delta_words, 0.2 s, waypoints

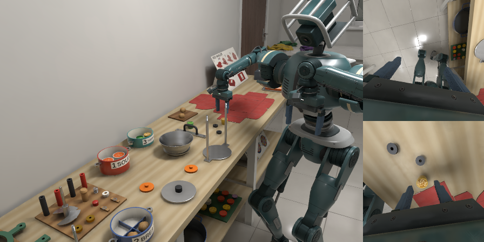R 200 638 1575, 0 100 0, -68 0 74, 53. L 410 465 962, 0 100 0, -55 0 83, 110. Base. Camera 1526, -2 40 92, 100 5 0

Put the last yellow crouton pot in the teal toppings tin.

R right 13 down 5 away 2 tipaway 0 L right 0 B500500500
